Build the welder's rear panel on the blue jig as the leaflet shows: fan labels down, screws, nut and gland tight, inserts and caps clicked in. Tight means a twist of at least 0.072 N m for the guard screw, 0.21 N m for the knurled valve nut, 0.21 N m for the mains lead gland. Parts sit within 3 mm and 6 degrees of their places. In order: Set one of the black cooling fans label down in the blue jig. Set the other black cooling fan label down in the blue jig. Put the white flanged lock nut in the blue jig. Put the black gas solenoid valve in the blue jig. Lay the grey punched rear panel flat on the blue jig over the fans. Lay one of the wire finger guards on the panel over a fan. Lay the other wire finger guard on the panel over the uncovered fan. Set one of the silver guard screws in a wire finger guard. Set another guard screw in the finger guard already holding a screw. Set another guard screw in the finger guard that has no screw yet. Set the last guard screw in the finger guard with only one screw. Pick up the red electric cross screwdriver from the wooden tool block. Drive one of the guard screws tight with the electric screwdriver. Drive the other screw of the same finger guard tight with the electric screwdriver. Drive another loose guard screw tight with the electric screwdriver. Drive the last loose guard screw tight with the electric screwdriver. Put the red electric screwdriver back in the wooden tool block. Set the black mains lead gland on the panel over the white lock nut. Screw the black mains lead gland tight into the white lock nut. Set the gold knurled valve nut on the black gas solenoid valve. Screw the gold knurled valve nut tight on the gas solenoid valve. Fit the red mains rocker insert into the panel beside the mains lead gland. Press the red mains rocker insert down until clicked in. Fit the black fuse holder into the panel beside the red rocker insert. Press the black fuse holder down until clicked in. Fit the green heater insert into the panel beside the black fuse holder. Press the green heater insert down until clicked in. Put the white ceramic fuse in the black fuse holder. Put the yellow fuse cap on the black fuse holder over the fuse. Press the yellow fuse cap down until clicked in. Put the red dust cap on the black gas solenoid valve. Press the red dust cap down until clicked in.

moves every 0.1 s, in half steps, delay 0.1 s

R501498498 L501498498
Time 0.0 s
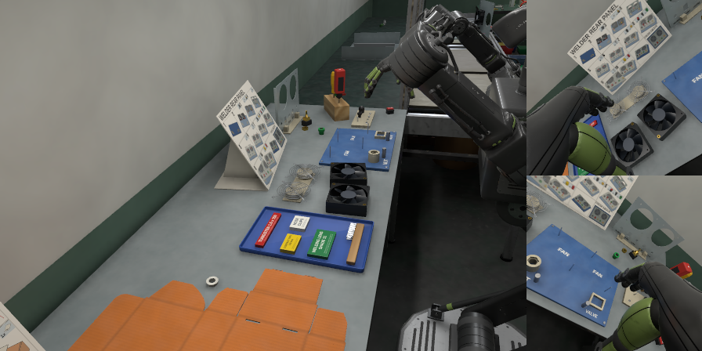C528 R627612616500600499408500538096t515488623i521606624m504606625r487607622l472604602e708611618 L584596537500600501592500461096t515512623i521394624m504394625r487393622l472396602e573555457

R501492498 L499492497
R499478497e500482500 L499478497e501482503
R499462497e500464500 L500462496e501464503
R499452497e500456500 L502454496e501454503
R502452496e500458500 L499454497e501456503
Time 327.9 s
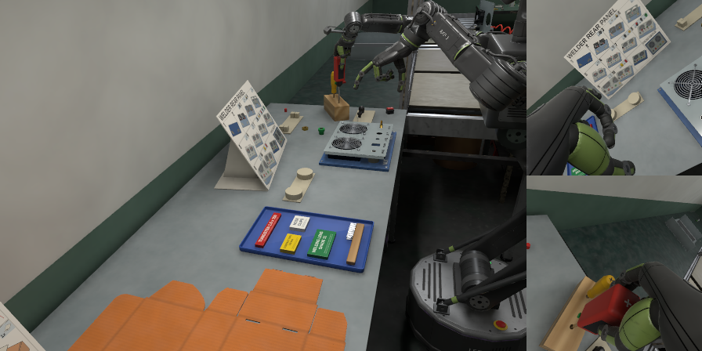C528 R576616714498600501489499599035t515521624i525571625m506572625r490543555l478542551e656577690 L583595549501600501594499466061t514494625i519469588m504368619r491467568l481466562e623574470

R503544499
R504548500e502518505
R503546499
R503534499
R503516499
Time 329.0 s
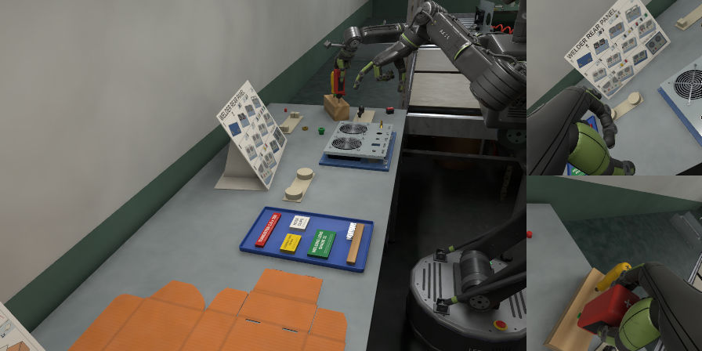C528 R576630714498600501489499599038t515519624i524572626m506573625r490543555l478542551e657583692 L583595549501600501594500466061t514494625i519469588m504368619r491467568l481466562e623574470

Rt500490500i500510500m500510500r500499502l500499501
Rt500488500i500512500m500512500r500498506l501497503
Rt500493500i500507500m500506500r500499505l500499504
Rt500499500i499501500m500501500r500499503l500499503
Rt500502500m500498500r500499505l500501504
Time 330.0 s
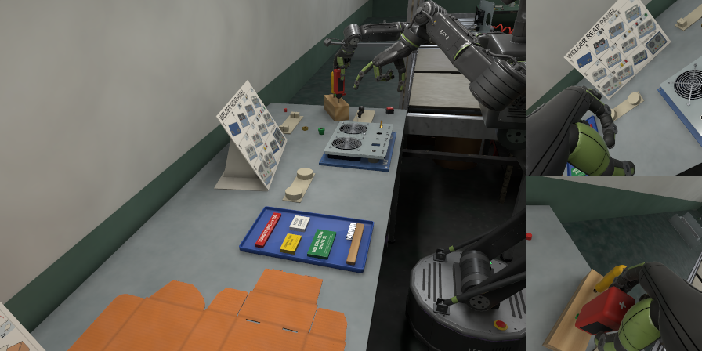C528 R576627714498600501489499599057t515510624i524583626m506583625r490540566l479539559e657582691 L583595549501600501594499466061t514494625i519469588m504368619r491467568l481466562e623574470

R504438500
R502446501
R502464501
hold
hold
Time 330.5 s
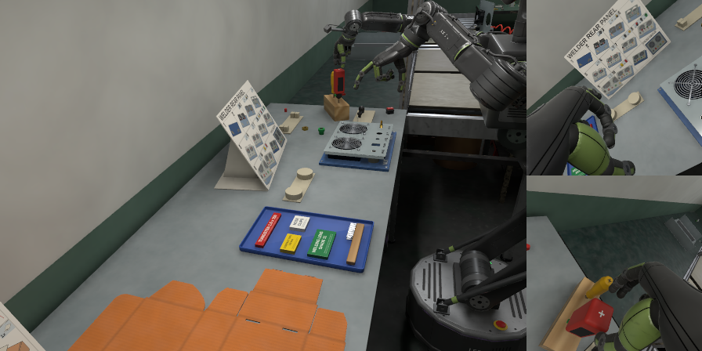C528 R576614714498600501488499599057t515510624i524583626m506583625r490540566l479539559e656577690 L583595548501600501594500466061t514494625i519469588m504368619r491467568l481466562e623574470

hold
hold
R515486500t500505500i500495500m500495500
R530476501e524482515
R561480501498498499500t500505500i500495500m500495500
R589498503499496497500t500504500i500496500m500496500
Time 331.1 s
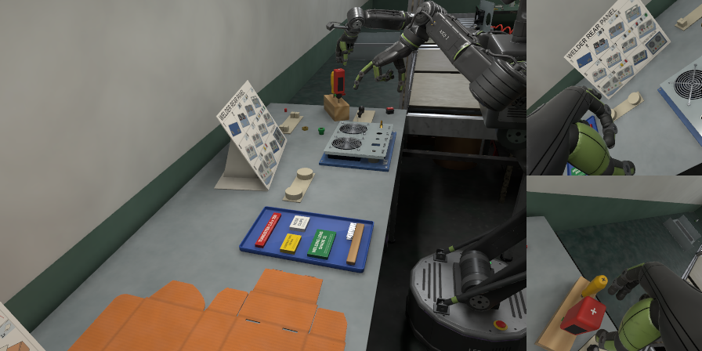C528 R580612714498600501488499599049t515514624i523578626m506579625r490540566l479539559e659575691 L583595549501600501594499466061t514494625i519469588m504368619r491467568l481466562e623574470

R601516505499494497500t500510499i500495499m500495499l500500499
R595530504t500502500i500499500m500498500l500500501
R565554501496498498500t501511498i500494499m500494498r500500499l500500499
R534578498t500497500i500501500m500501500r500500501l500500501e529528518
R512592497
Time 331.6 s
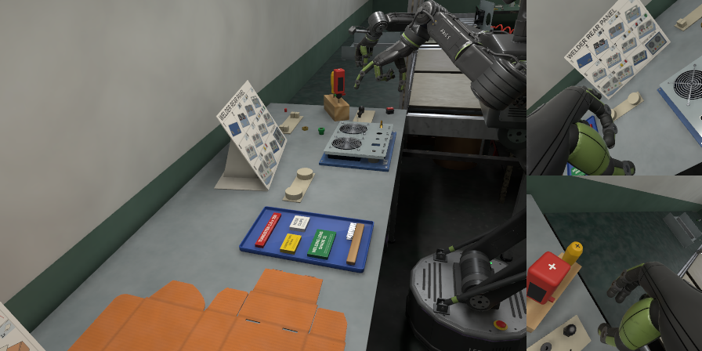C528 R601621715499600500485500599033t516524623i523572625m506572624r490540565l479539559e679579705 L583594549501600501594500466061t514494625i519469588m504368619r491467568l481466562e623574470

R503590497t499494501r500500501
R502588496
R503588499
R503586499e491532500
R503582497e492524498
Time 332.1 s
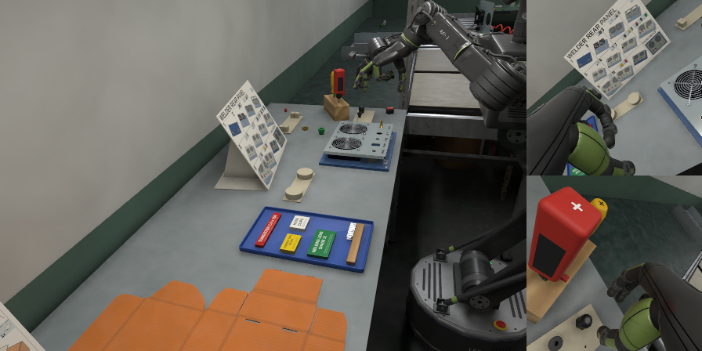C528 R602646715500600500485500599042t515518624i523575625m506575625r490540566l479539560e680588706 L583595549501600501594499466061t514494625i519469588m504368619r491467568l481466562e623575470

R502566496
R501546498
R501518498
hold
R503498499
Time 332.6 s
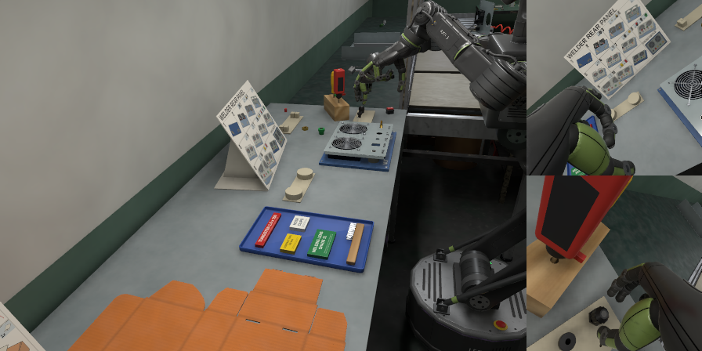C528 R602659714500600500485500599042t515518624i523575625m506575625r490540566l479539560e678593706 L583595549501600501594499466061t514494625i519469588m504368619r491467568l481466562e623574470

hold
hold
hold
R500498500
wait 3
R503510499
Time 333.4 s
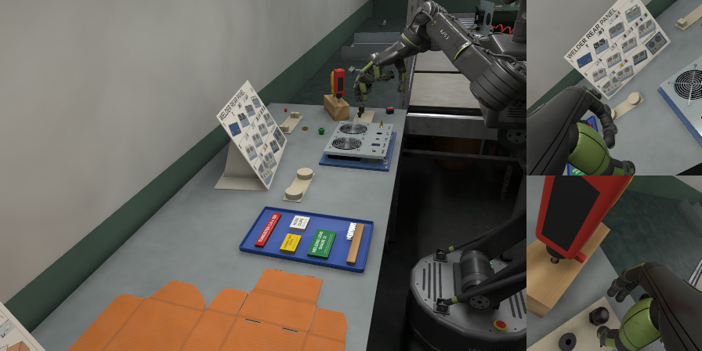C528 R601659714500600500485500599042t515518624i523575625m506575625r490540566l479539560e678593706 L583595549501600501594499466061t514494625i519469588m504368619r491467568l481466562e623574470

R504522502
R504532502
R504536502500498500500
R504534500
R506526501
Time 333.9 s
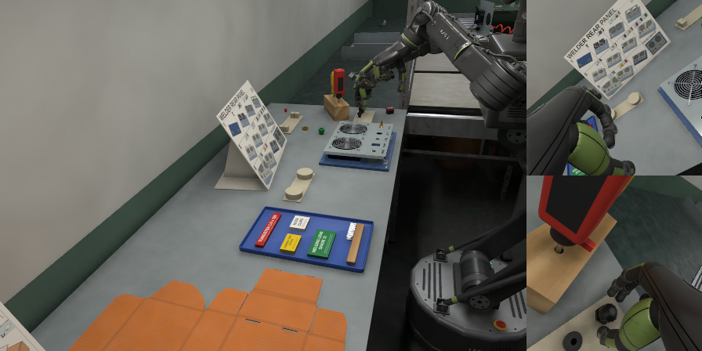C528 R602666715500600500484500599042t515518624i523575625m506575625r490540566l479539560e678596706 L583595549501600501594499466061t514494625i519469588m504368619r491467568l481466562e623574470

R504514502
hold
R503498499
hold
Rt500505500i500496500m500496500
hold
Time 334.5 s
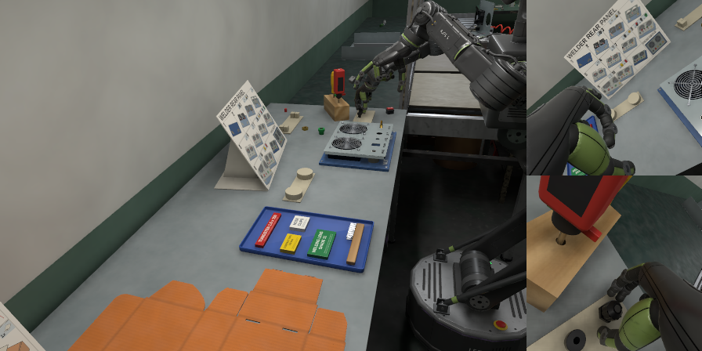C528 R602669715500600500484500599041t515518624i523575625m506575625r490540566l479539560e678598706 L583595549501600501594499466061t514494625i519469588m504368619r491467568l481466562e623574470

Rt500505500i500496500m500496500
Rt500504500i500496500m500496500
Rt500503500i500496500m500496500
Rt500503500i500496500m500496500
Rt500503500i500496500m500496500
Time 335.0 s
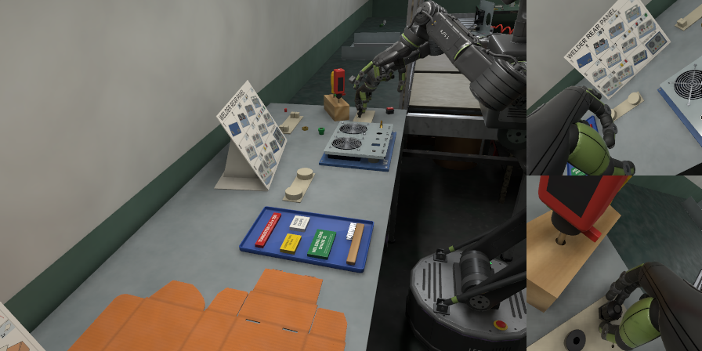C528 R602669715500600500484500599028t515525624i523568625m506568625r490540566l479539560e678598706 L583595549501600501594499466061t514494625i519469588m504368619r491467568l481466562e623574470

Rt500504500i500496500m500496500
Rt500504500i500496500m500496500
Rt500499500i500496500m500495500
Rt500504499i500499499m500498499r500500499l500500499
Rt501513497i499496499m500496498r500500497l501500498
Rt502522493i499493497m500493496l501500497
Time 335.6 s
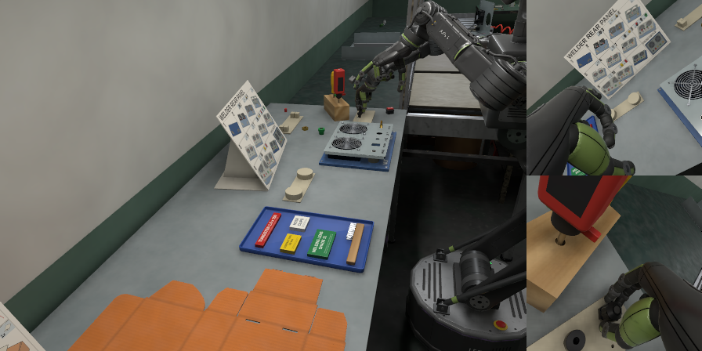C528 R602669715500600500484500599022t515526624i524563625m506563625r490540566l479539560e678598706 L583595549501600501594499466061t514494625i519469588m504368619r491467568l481466562e623574470

Rt502521493i499491497m499492496r500500497
Rt502520494i499489497m499490496r500500497l501500497
Ri498489497m499489496r500500497
Rr500500497l501500498
Rr500500497l500500498
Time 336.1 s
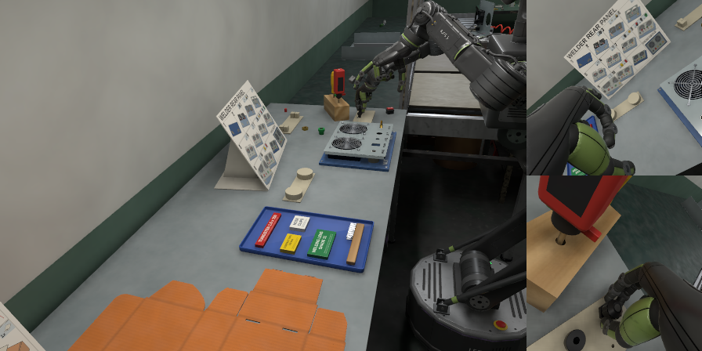C528 R602669715500600500484500599019t515530624i524564625m506564625r491540561l480539556e678598706 L583595549501600501594499466061t514494625i519469588m504368619r491467568l481466562e623574470

hold
Rr499501497l500501498
R502492501
R502486501
R503482499r500501499l500501499
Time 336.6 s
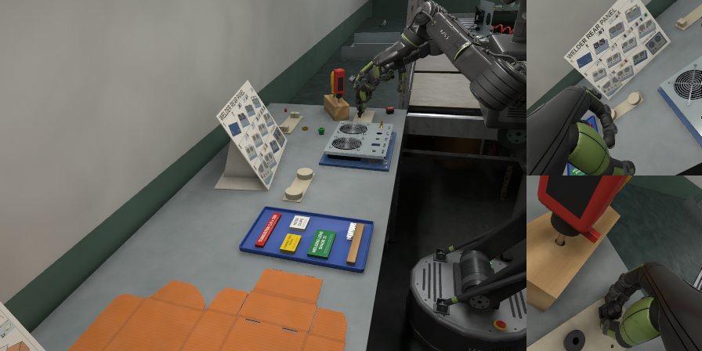C528 R602668715500600500484500599019t515530624i523564625m505563625r490540557l479540552e678598706 L583595549501600501594499466061t514494625i519469588m504368619r491467568l481466562e623574470

R501482498
R502478496500492500500
R502474492500480500500m500491497r500501499l500501499
R503474488500470500500e524486511
R505478485500464500500e529484509
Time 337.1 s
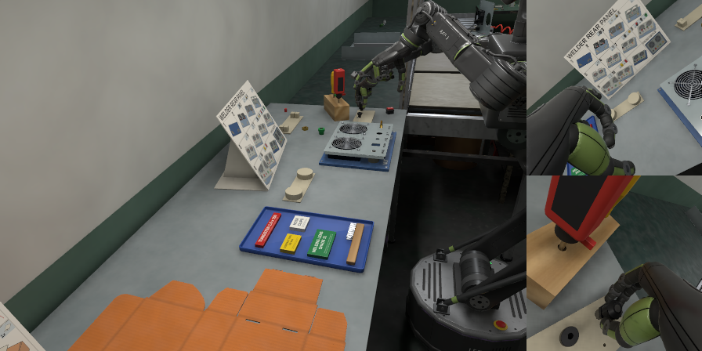C528 R602663714500600500475500597019t515530624i523564625m505563625r490542556l478541551e680596707 L583595549501600501594499466061t514494625i519469588m504368619r491467568l481466562e623574470

R505482485499462502500t501520493r499502499
R505486485500462500500
R505484485500462500500
R503484484500462500500
R505486485499462502500
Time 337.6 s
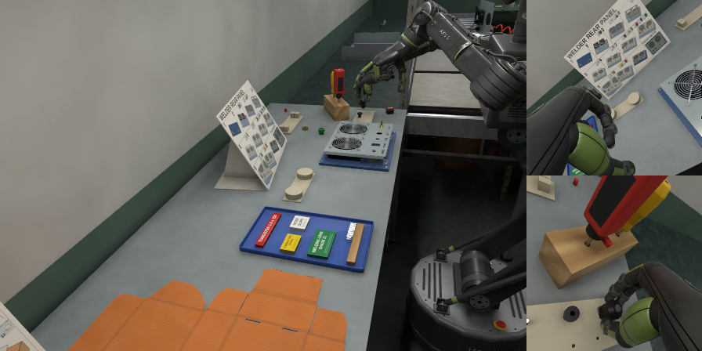C528 R603659710500600500443500582019t515530624i524564625m506564625r490543555l478542551e688593709 L583595549501600501594499466061t514494625i519469588m504368619r491467568l481466562e623574470

R505486485499462502500
R505486485500462500500
R503486484500462500500
R503486484500462500500e521494503
R503486484500462500500e519488502
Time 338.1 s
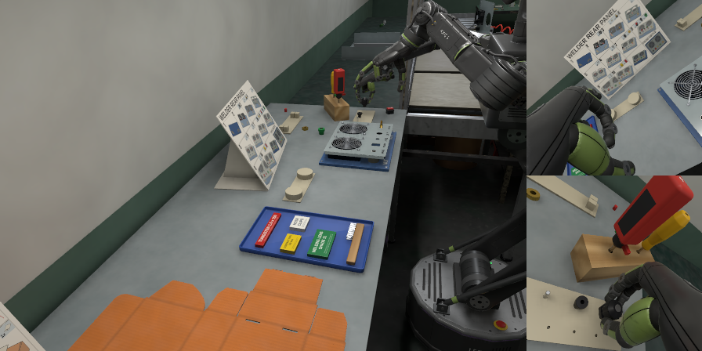C528 R603656706500600500418500557019t515530624i524564625m506564625r490543555l478542551e696593711 L583595549501600501594499466061t514494625i519469588m504368619r491467568l481466562e623574470

R505486485500464500500
R505488485499462502500m500490496
R505486485499462502500
R504486486500462500500
R504486486500462500500
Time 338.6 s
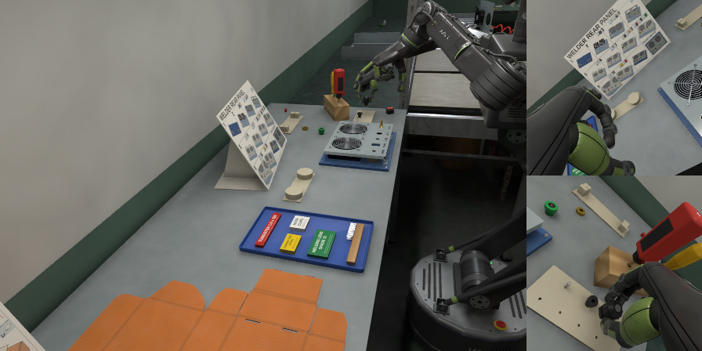C528 R604653702500600500403500525019t515530624i524564625m506564625r490543555l478542551e701591711 L583595549501600501594499466061t514494625i519469588m504368619r491467568l481466562e623575470

R505486485500462500500
R503486484500462500500
R505488485500462500500
R505488485500462500500
R505486485500462500500
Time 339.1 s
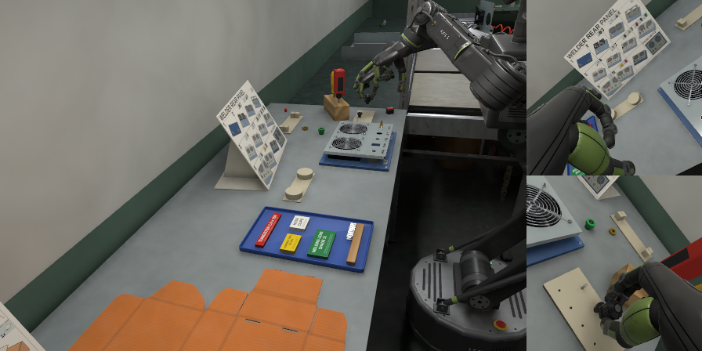C528 R605650698500600500401500489019t515530624i524564625m506564625r490543555l478542551e702591712 L583595549501600501594499466061t514494625i519469588m504368619r491467568l481466562e623574470

R503486484500462500500
R503488484500462500500
R505488485500462500500
R505486485502462501500e486494498
R505488485500462500500
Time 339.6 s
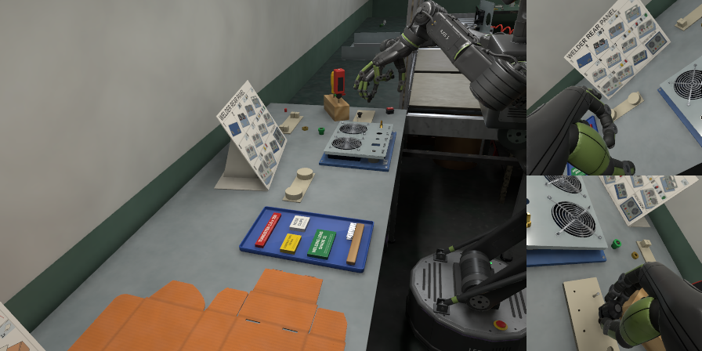C528 R605647694500600500410500456019t515530624i524564625m506564625r490543555l478542551e700592711 L583595549501600501594499466061t514494625i519469588m504368619r491467568l481466562e623574470

R503486484500462500500
R503488484500462500500
R503486484500462500500
R505488485500462500500
R505488485500464500500
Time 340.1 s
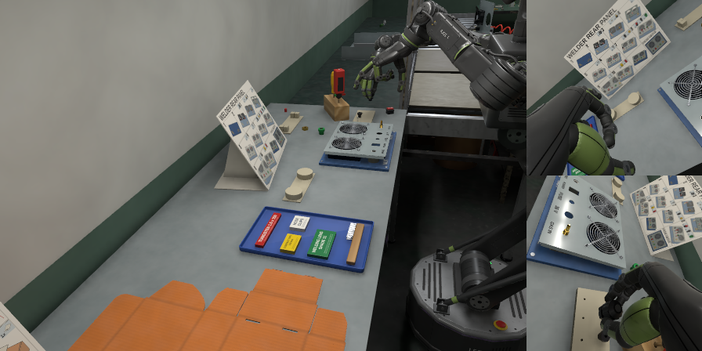C528 R606644690500600500431500427019t515530624i524564625m506564625r490543555l478542551e694592711 L583595549501600501594499466061t514494625i519469588m504368619r491467568l481466562e623574470

R503488488500470500500
R502492490500476500500
R502494495500486500500
hold
hold
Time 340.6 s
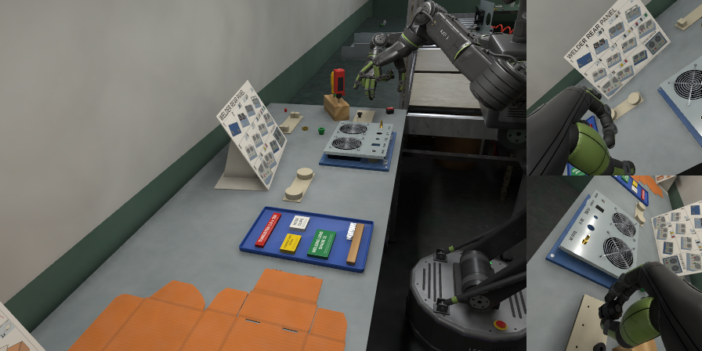C528 R606643688500600500449500414019t515530624i524564625m506564625r490543555l478542551e689592710 L583595549501600501594499466061t514494625i519469588m504368619r491467568l481466562e623574470

R503498499
hold
B499504500
B498512500
Rt502519494m500489495 B497522500
B496530500
B495538500
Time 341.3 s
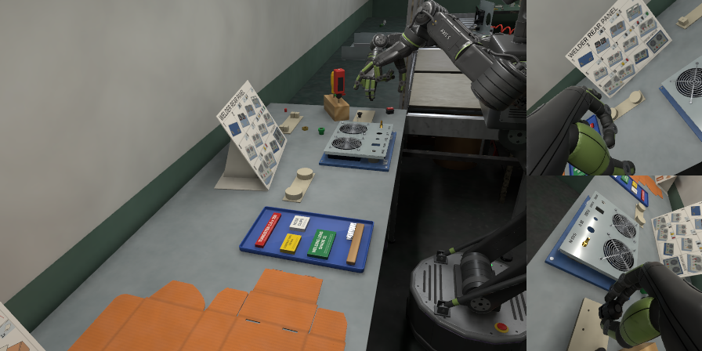C528 R606643684500600500448500414019t515530624i524564625m506564625r490543555l478542551e688592705 L582594545501600500594499466061t514494625i519469588m504368619r491467568l481466562e622575465

B493545500
B492551500
B492556500
B492560500
B491564500
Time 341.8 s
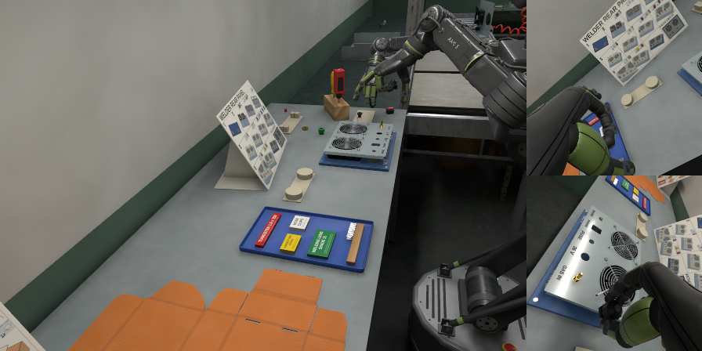C528 R601642659500600500449500414019t515530624i524563625m506563625r490543555l478542551e684592680 L578595520501600500594499466061t514494625i519469588m504368619r491467568l481466562e618575441

B490566500
B490565500
B491565500
B491561500
B491559500
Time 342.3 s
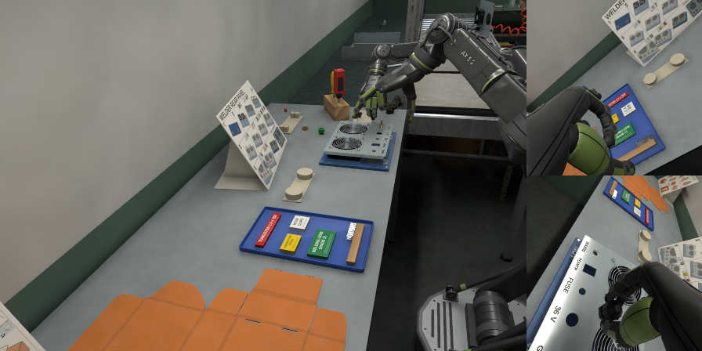C528 R594642623500600500449500414019t515530624i524563625m506563625r490543555l478542551e677592646 L571595485501600501594500466061t514494625i519469588m504368619r491467568l481466562e611574406

B492555500
B493549500
B494542501
B495535500
B496527500
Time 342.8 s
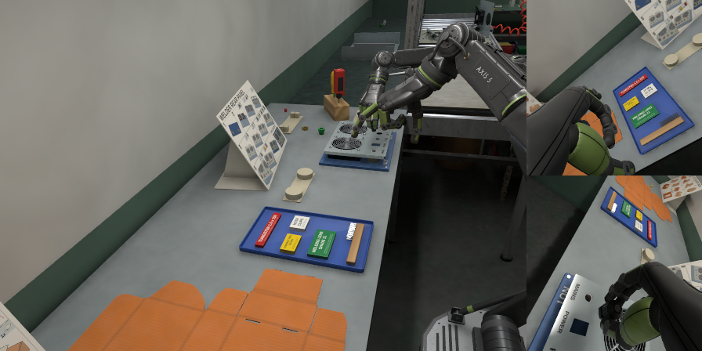C528 R588642595500600501449500414019t515530624i524563625m506563625r490543555l478542551e671592618 L565595456501600501594499466061t514494625i519469588m504368619r491467568l481466562e606574379

B497518500
B499509500
hold
hold
hold
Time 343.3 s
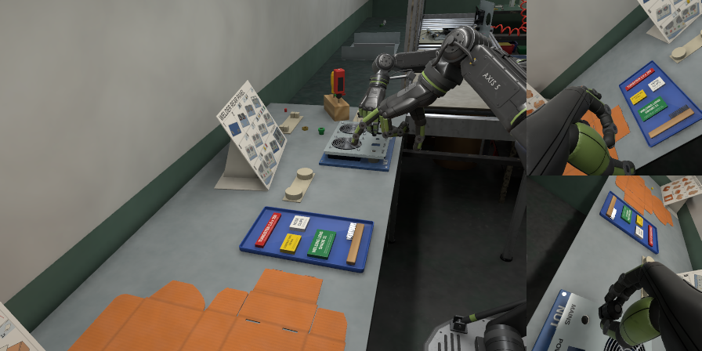C528 R587642587500600500449500414019t515530624i524563625m506563625r490543555l478542551e670592610 L564595448501600501594500466061t514494625i519469588m504368619r491467568l481466562e604574370

hold
hold
hold
hold
hold
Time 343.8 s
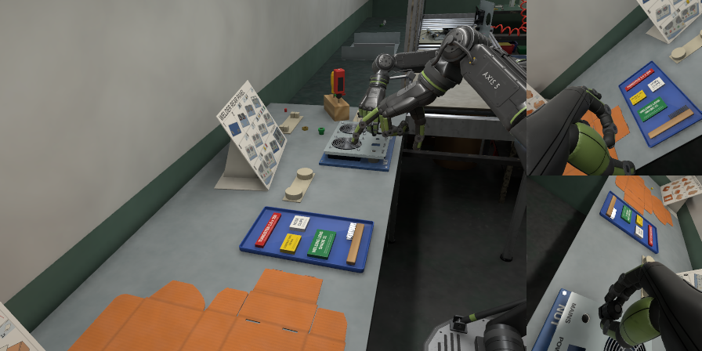C528 R587642588500600500449500414019t515530624i524563625m506563625r490543555l478542551e670592610 L564595449501600501594499466061t514494625i519469588m504368619r491467568l481466562e604574370

R502500501
R503510499
R503524497
R506536496
R505542498498500499500
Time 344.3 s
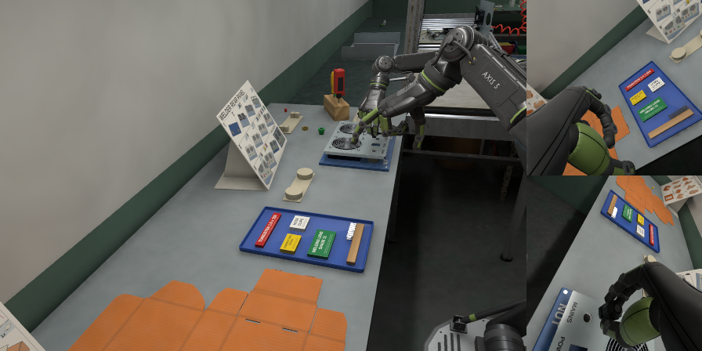C528 R587645588500600500449500414019t515530624i524563625m506563625r490543555l478542551e670593610 L564595449501600501594499466061t514494625i519469588m504368619r491467568l481466562e604574370

R505538498
R503530497
R503514497
R503502499
hold
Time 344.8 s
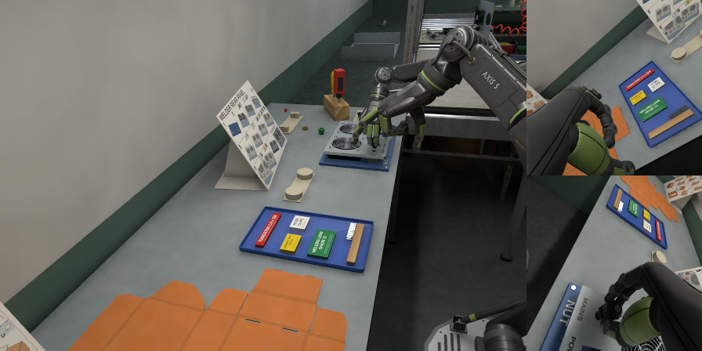C528 R588654587501600499449500414019t515530624i524563625m506563625r490543555l478542551e670597610 L564595449501600501594499466061t514494625i519469588m504368619r491467568l481466562e604574370

hold
R500502500499500502500
R500506500497500503500
R501508498497500503500
R501508498497500503500
R501504498497500503500
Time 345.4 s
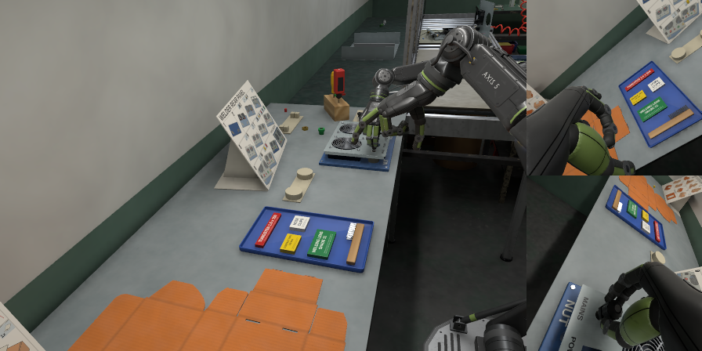C528 R587656587499600498449498414019t515530624i524563625m506563625r490543555l478542551e670598610 L564595449501600501594499466061t514494625i519469588m504368619r491467568l481466562e604574370

hold
hold
R503502499
R503506499
R503506499
